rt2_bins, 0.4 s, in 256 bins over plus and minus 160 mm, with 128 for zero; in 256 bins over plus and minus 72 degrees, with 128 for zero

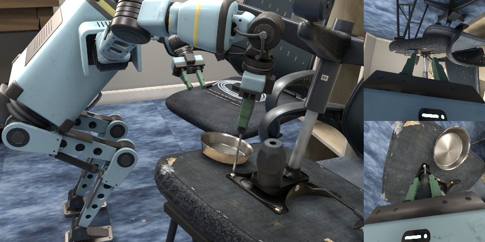R 365 -721 818, -13 7 -99, 50 86 0, 26. L 419 -227 707, 4 -87 -50, 100 5 0, 40. Camera -22 -1484 1227, 27 86 -44, 96 -29 1

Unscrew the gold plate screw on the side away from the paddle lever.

0 131 130 128 119 129 43 255 128 128 128 128 128 128 161
